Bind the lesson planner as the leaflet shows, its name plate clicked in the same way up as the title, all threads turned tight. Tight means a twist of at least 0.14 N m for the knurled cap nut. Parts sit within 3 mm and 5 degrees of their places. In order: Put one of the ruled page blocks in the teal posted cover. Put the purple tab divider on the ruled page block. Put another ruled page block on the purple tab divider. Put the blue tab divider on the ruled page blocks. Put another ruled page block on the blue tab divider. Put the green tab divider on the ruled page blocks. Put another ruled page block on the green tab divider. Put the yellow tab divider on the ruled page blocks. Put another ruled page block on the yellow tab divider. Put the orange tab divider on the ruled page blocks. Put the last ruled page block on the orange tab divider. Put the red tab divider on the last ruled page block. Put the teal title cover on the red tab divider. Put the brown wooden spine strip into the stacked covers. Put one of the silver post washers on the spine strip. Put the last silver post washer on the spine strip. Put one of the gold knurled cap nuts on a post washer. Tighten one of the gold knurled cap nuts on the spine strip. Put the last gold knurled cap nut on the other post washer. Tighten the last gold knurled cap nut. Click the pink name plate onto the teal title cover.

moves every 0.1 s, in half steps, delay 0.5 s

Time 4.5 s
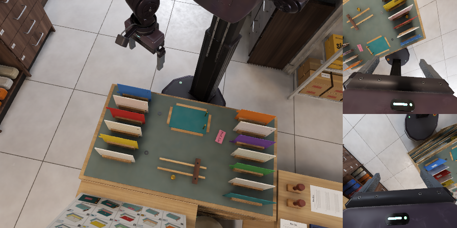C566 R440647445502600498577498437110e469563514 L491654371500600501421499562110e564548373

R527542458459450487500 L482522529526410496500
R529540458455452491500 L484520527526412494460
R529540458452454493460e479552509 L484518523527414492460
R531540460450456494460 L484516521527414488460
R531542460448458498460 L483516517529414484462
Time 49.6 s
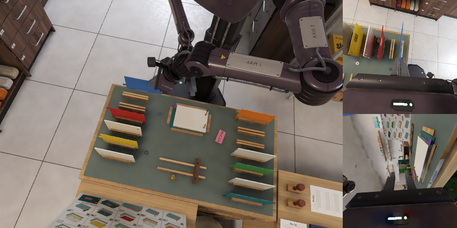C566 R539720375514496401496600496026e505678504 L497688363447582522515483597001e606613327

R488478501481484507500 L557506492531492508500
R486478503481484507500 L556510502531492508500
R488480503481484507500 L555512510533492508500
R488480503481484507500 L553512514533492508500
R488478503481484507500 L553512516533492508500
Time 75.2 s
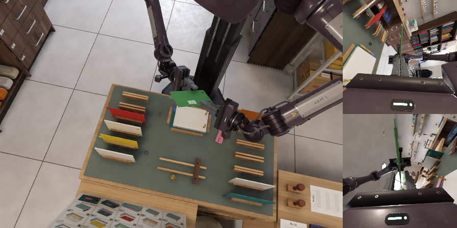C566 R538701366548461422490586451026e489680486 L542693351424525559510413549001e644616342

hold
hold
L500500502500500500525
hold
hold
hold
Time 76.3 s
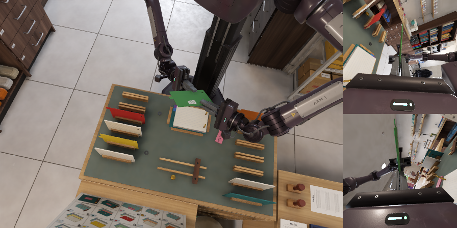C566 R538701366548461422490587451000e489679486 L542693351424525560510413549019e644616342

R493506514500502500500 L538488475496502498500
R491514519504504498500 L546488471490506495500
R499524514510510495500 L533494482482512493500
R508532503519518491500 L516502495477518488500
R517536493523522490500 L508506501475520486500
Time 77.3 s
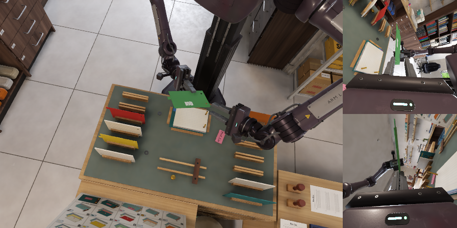C566 R539709368536469412491593463000e497681492 L552692345434541562509422562025e647613344

R521536491525522490500 L508506501475520486500
R519532491521520491500 L508506499477518486500
R515524493515514493500 L506504500483512489500
R508516497510510495500 L504502502488508493500
R504506500 Le494492496
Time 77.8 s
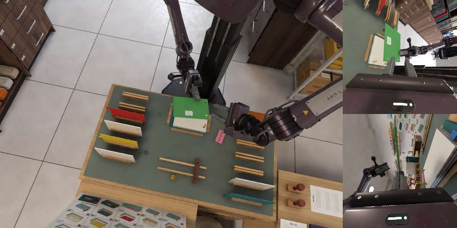C566 R545719364515487402495599486000e513682493 L555694344451563560513437577025e644611342

R500500504502502500500
R500498504
L500498502
hold
hold
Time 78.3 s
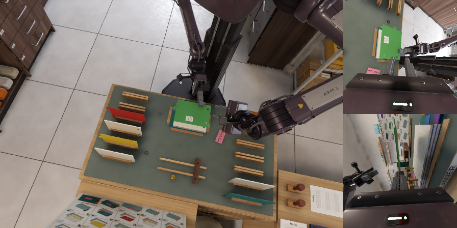C566 R548725362502500400500600500000e524682492 L556696344463575555517447583025e641610340

hold
R500498502
hold
hold
R502504502
R502510502
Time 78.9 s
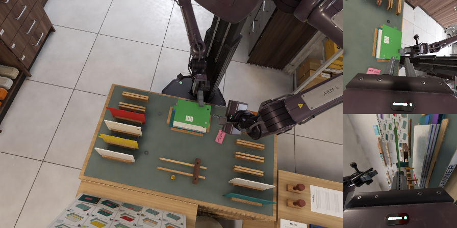C566 R548725362502500400500600500000e524681492 L556696344463575555517447583025e641609340

R502514502
R500514502
R500514502
R500512502 L498498504
R500512502 L482496505502496502500
R500510502 L458492505506492506500
R500506502 L428488503509488511500
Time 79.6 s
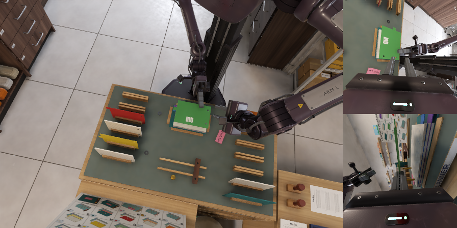C566 R549728362502500400500600500000e524682491 L556696344463575555517447583025e641609340

L404486501511484515500
L392484502513480517500
L390484500513480517500
L390486498507482517500e452512477
L390492496497486514500
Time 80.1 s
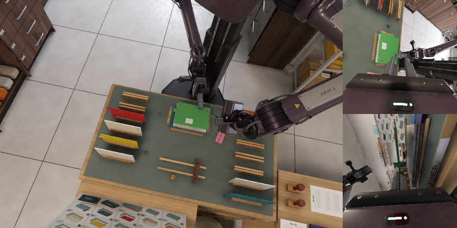C566 R549731361502500400500600500000e525682489 L547694344457571556515444582025e638610337

L392500494485492509500
L396508493474496504500
L409512490466500500500
L425514489462502497500
L437516488462504495500e428486491
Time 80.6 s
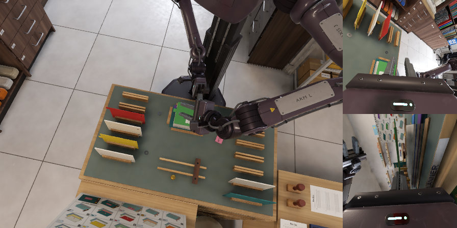C566 R549731361502500400500600500000e525682489 L517691343439559553511440579025e625613331

L447518488462506493500e426482493
L451516489462506493500
L453516489462506493500
L453518489462506493500
L453522491463506491500
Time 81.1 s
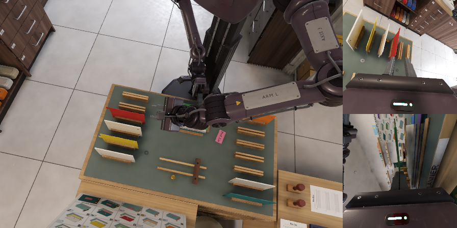C566 R549731361502500400500600500000e525682489 L494695340440572534512466593025e604613326

L452534493464506493500
L456544495468504496500
L470546500476502498500e443512516
L482536503484502501500e465512512
R500500504 L494518502492500501500
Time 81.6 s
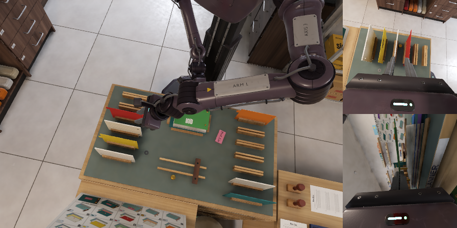C566 R549731361502500400500600500000e525682489 L482700337446583513516495599025e589610327

L500506502
hold
hold
R500504500504500498500 L502508502504500498500
R500510502508500499500 L502520502510500497500
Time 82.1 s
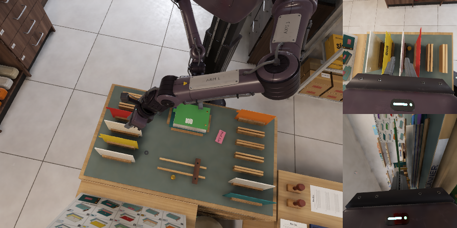C566 R548731362502500400500600500000e525682489 L472711335448585495519517597025e573613330

R500514502510500499500 L500532504516500497500
R500514502510500499500 L500540504520500497500
R500508502506500498500 L502536502516500497500
L502524502512500497500
L502510504
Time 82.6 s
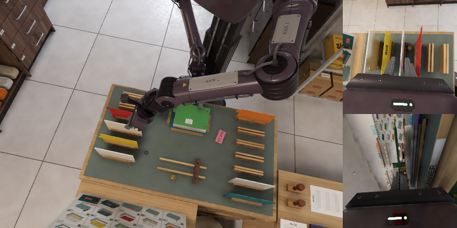C566 R549732362502503400501600503000e525682489 L473714335449586498519514597025e573615331

L502502504
hold
R500498502500500500510 L500498502500500500474
R500498502500500500508
hold
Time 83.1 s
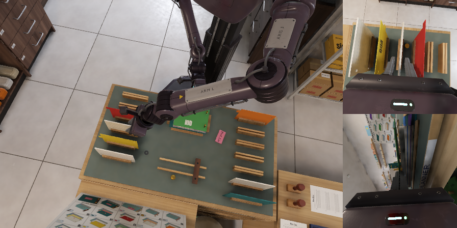C566 R548735362502508400502600508000e525682489 L473722336451587510519500598025e571621332

hold
hold
hold
R500498504 L502496502
R493498514 L502480502
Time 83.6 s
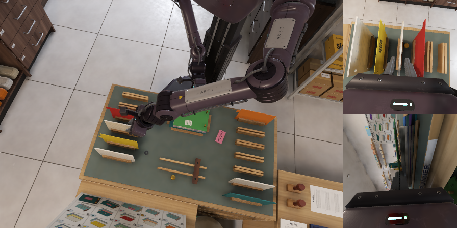C566 R548734362502508400502600508010e525682490 L473722336451587510520500598013e571621332

R486498527 L500460502
R481494541 L504434502e513460491
R481484549 L510412501e523446488
R483464543 L520402499e535444486
R488450533498498500519 L532402500502500500500e547448487
R488444523492494503500 L552416506512498503500e571462485
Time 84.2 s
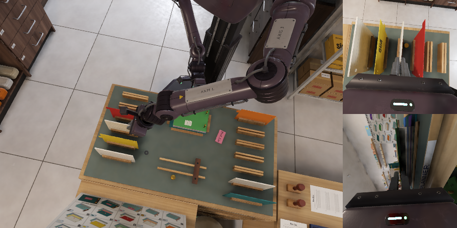C566 R547734363502508400502600508007e524682492 L473719335451587510519500598003e572619331

R487450517488490505500e466492526 L573438513524496506500e593482487
R487460509483486507500e463496511 L583462520531494508500
R488470503481484507500 L587478522533492508500
R486476501481484507500 L585488524535492509500
R486480501481484507500 L580490526535492509500
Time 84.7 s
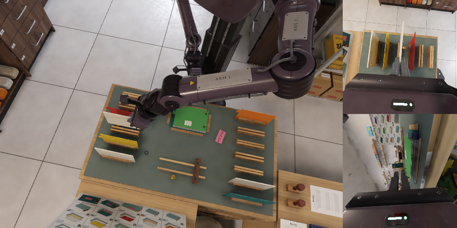C566 R543726374503507400501600507007e517678505 L478695335451586510519499598003e585605327

R486482503481482507500 L576496527537492509500
R488480503481482507500 L572500525537492509500
R488480503481484507500 L569504523535492509500
R486480501481484509500 L565508523535490509500
R486480501481484509500 L563510522535490509500
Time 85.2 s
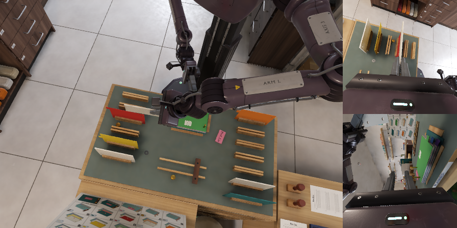C566 R539717375516493402495600492026e507678505 L501687340443576531513471595003e614608328

R486480503481484507500 L561512520535492509500
R488482505481482507500 L559512520535492509500
R486482503481482507500 L559514520535492509500
R486482503481484507500 L557514518533492508500
R488482503483486507500 L553512518531492508500
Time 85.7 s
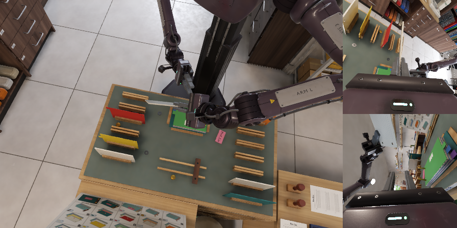C566 R535712375533478408490596474026e495678500 L520688346434557549509441581003e634614335

R492486503488488505500 L541508515526494508500
R496490504492492503500 L527504510516496505500
R496496504 L514502507508498503500
R498500504498498500500
R500500504
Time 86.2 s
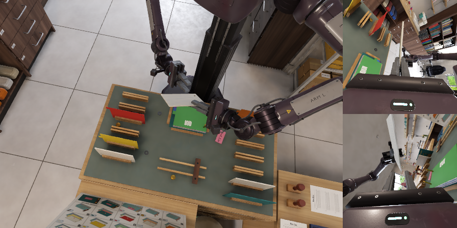C566 R532707375548466419490589456026e486677493 L536692350426534558509419558003e643616341

hold
R502496502
R506494494
R513490485
R522484473
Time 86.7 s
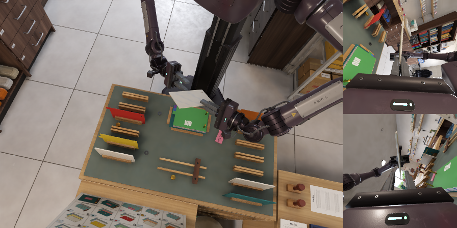C566 R531706375553463424490587451026e483677491 L542693352424525560510413549003e645617343

R526480468
R522482471
R516486479500500502500
hold
R502496500
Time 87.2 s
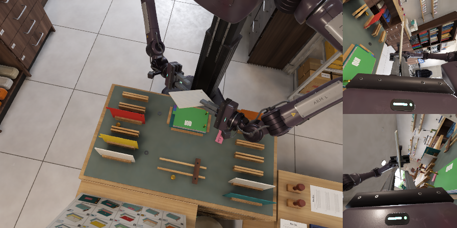C566 R533704372553463424491587451026e485678488 L542693352424525560510413549003e644617342

hold
R500500504500500500474
hold
R500500502
R500498502
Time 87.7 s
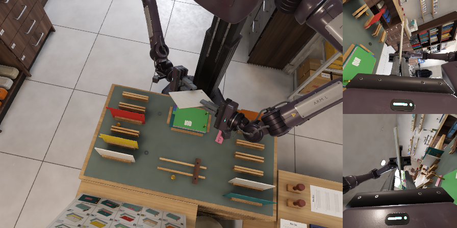C566 R537701366554463424490586451026e486679485 L542693352424525560510413549003e644617342

hold
hold
L500498504500500500523
hold
hold
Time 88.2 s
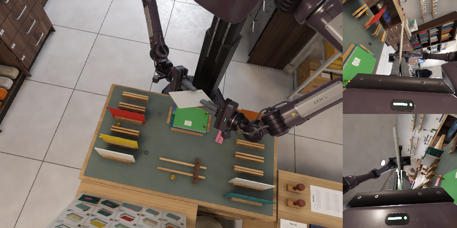C566 R537701366554463424490587451003e486679485 L542693352424525560510413549003e644617342

hold
L500500502
hold
L506496498
L517492491
R497502510500502500500 L531490480496502498500
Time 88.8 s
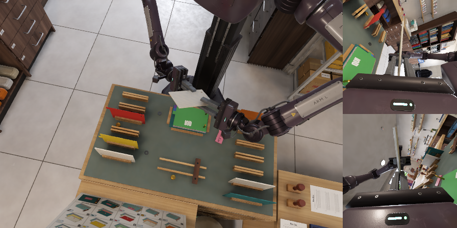C566 R537701366554463424490587451003e486679485 L541693352424525560510413549026e644617342

R491510519502504498500 L544486471492504495500
R493520520506508496500 L542490475488508493500
R506528506513516493500 L525500488481514491500
R516534495519522489500 L512506499475520488500
R521534489523524488500 L508506503475520486500
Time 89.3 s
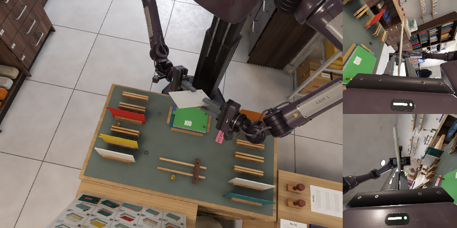C566 R537701367553463424490587451003e486679486 L545692349424526560510414550026e646616344

R521534487523526488500 L508506503475520486500
R523534490523526490500 L510508503475520486500
R523536492523524490500 L510506501475520484500e481486485
R523536492523524488500 L510506501475518484500
R523536490523524488500 L508506501475518486500
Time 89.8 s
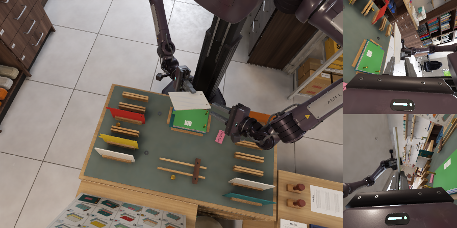C566 R539709367538472412490593466003e496681491 L552692345435543563510423563026e647613344

R523534492523524490500 L510508501475518486500
R519528493519520491500 L508504501479516488500
R512520497512514495500 L506502500486512493500
R506512498508508497500 L502500502492506495500
hold
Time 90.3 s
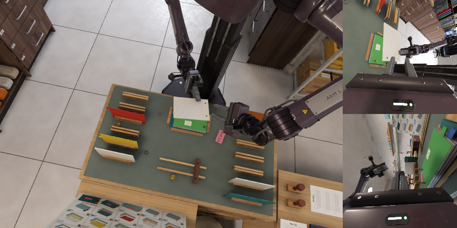C566 R545720363514489402496599489003e515682494 L555695344454566560513438578026e644611341

hold
hold
hold
R502504502
R502510502
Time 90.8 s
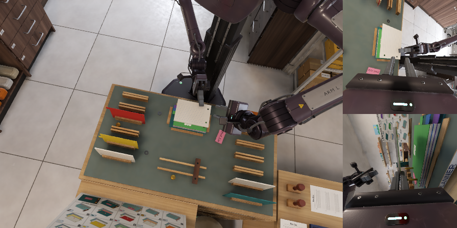C566 R548725362502500400500600500003e525681493 L556696344463575555516447583026e642610340

R502512502
R500512502
R500512502
R500514502 L496498502
R500512502 L480496501502498504500
R500510504 L458492497506494506500
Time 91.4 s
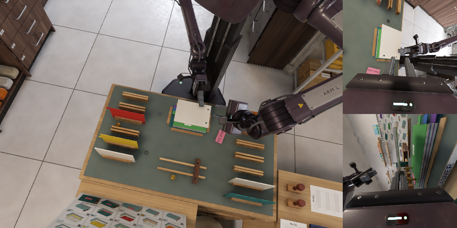C566 R548726362502500400500600500003e525681492 L556696344463575555516447583026e642610340

L428488493509488511500
R500502502 L401486487511482515500
L389484486513480517500
R500498502 L387484486513480517500
L389486484507482515500
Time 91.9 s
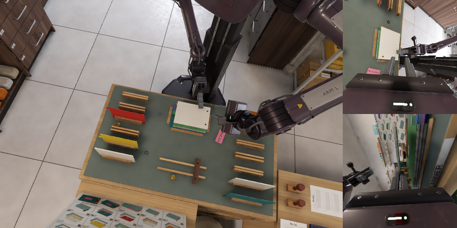C566 R549730362502500400500600500003e525682490 L553695343461573556516446583026e639610338

L391490480499486514500e441512478
L391498476487490509500
L394506474476496504500
L406512473468500502500
L418516474462502497500
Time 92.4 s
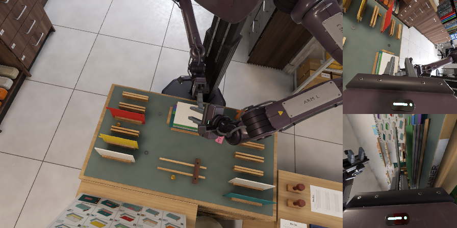C566 R548731361502500400500600500003e525682489 L529692340445562556512439579026e630613333

L432516475460504495500
L442516476460506493500
L447516478460506493500e430480499
L447516478462506493500
L449518478463506491500
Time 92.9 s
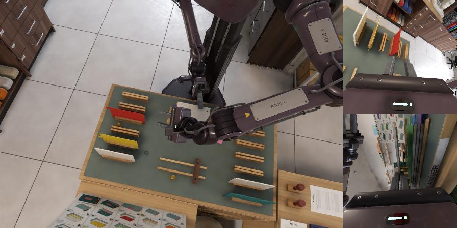C566 R548731362502500400500600500003e525682489 L498694332438566542511454588026e606616327

L449524480463506491500
L449534482462506495500
L455544489464504495500
L468544494474502498500
L482536499484502501500
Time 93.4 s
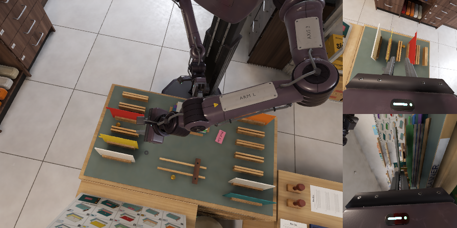C566 R549731362502500400500600500003e525682489 L483698326444580521515484598026e591612326

L494522502
hold
hold
hold
R500504502504500500500 L502510502504500498500
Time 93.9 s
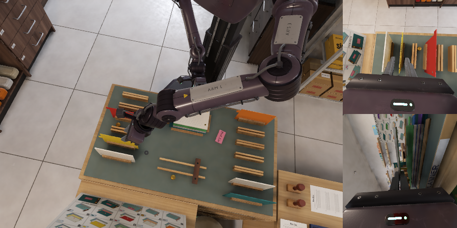C566 R548731362502500400500600500003e525682489 L470709321448585497519515597026e573615331

R500510502508500499500 L502522502510500499500e485508507
R500512502510500497500 L500532504514500497500e479520511
R500512502510500499500 L500538502518500495500e477530514
R500508504506500500500 L502536504518500497500
L500524502512498499500
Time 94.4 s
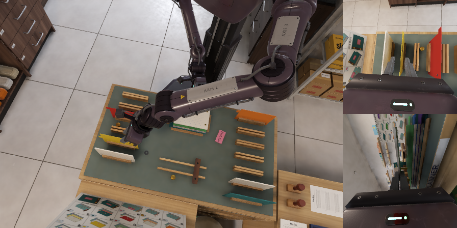C566 R549731362502500400500600500003e525682489 L470711321448585495520517597026e572616331

L502512502506500498500
L502502504
hold
R500498502500500500510 L500498502500498500474
R500498502500500500507
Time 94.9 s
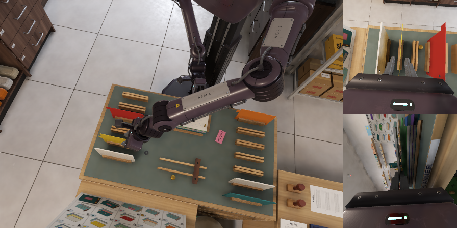C566 R548734362502508400501600508003e526682490 L470720321450586508520503598026e568621333

hold
hold
hold
hold
R500498504 L502494502
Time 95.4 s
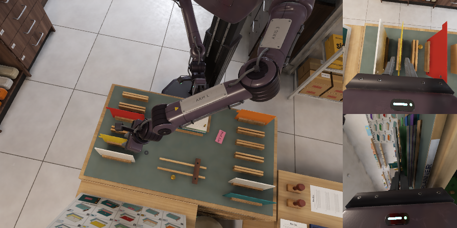C566 R548734362502508400501600508003e526682490 L470722321451587510519500598026e567623334

R495498516 L502478502
R488498529 L502458502
R481494541 L504434502
R479484547 L510414503
R483464543 L520402501e535444482
